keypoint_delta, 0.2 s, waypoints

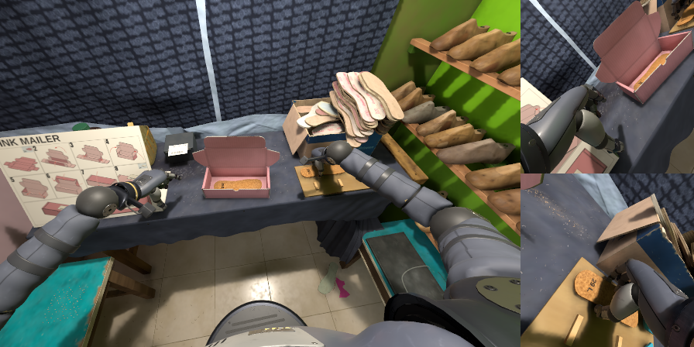R 232 603 529, 13 99 2, -15 0 99, 32, tips 15 13 124, 15 77 125, 7 44 69, -10 40 61, -21 40 55. L -294 530 369, 9 96 25, -31 27 -91, 61, tips 15 5 124, 15 -99 126, 6 -44 75, -10 -40 66, -21 -39 59. Base. Head -10 50. Camera 1378, 0 77 64, 100 0 0

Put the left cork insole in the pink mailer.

R500500501497499514502500485t501509499i501491499m500500498r500500498l500500498 L500501499500498505498500497t500500500i500500500m500500500r500499499l501499500 E499500
